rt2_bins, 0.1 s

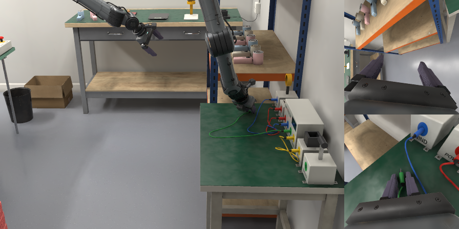R 401 -229 18, 68 19 -70, 27 -96 0, 25. L 212 269 257, 71 0 -71, -66 -35 -66, 94. Base. Camera -935 -1464 833, 53 74 -42, 81 -59 -2

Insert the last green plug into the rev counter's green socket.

0 128 128 128 128 128 128 255 128 128 128 128 128 128 0 128 128 128
